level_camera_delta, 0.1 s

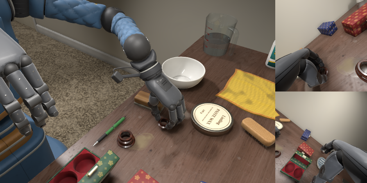R -189 252 286, 0 100 0, 79 0 -61, 96, tips 17 -13 122, 29 106 124, 6 107 125, -18 107 121. L 67 506 471, 1 100 0, -79 0 61, 24, tips 17 -28 123, 25 -68 124, 6 -68 125, -14 -64 121. Camera 539, -1 64 76, 100 2 0

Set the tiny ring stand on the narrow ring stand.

R500500500500500500500 L480475491500500500485t501493498i500504499m500502499r500501500
